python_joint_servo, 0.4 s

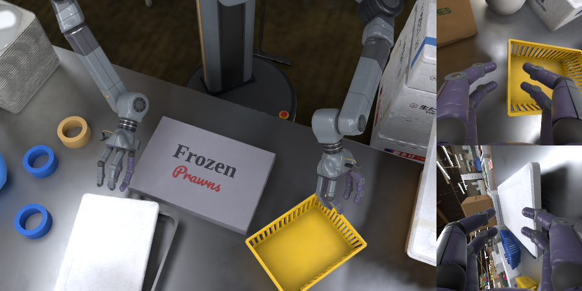R joints 60 104 -117 113 -34 -53 -33, 494 -660 142, 72 -58 -37, -23 30 -93, 50, tips 22 -35 176, 22 35 176, -22 35 176, -22 -35 176. L joints 67 17 -75 66 -146 59 -20, 839 -22 141, 67 -3 -74, 17 -97 20, 50, tips 22 35 176, 22 -34 176, -22 -34 176, -22 34 176. Torso joints 621. Camera 1165 -525 1457, -44 15 -88, 39 92 -4
right.servo_j([1.051, 1.808, -2.034, 1.968, -0.599, -0.927, -0.583])
right.gripper.move(0.050)
right.move_thumb(0.022, -0.035, 0.176)
right.move_index(0.022, 0.035, 0.176)
right.move_middle(-0.022, 0.035, 0.176)
right.move_ring(-0.022, -0.035, 0.176)
left.servo_j([1.166, 0.303, -1.307, 1.150, -2.542, 1.029, -0.347])
left.gripper.move(0.050)
left.move_thumb(0.022, 0.035, 0.176)
left.move_index(0.022, -0.034, 0.176)
left.move_middle(-0.022, -0.034, 0.176)
left.move_ring(-0.022, 0.034, 0.176)
torso.move(0.621)

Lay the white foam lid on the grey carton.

right.servo_j([0.974, 1.826, -2.095, 1.796, -0.935, -0.779, -0.342])
right.gripper.move(0.051)
left.move_middle(-0.022, -0.035, 0.176)
